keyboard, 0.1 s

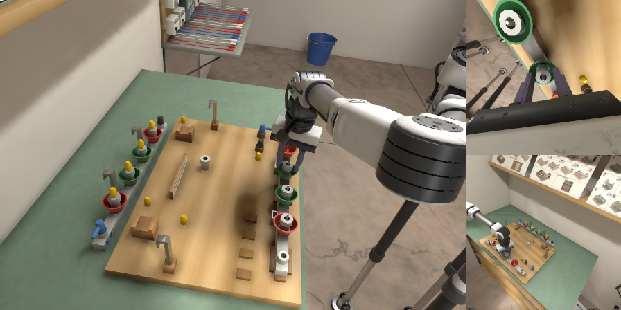R 192 557 646, 0 100 0, -92 0 38, 36. Base. Camera 652, 6 64 77, 100 -9 0

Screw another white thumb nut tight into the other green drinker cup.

> x18
